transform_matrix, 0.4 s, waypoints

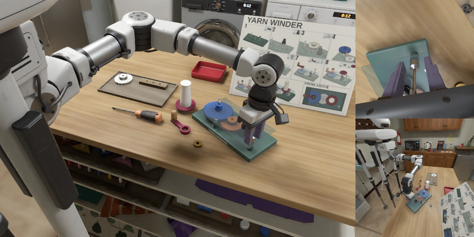R 573 -425 895, 0 0 -100, -86 51 0, 32. Base. Camera -60 -451 1470, 71 29 -64, 37 -93 -1
matrix: -0.514 -0.858 -0.001 0.573 -0.858 0.514 0.001 -0.425 -0.001 0.001 -1.000 0.895; gripper: 0.032
base: 0.000 0.000 0.000

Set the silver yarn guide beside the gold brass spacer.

matrix: -0.502 -0.865 0.001 0.573 -0.865 0.502 0.002 -0.424 -0.003 0.001 -1.000 0.891; gripper: 0.007
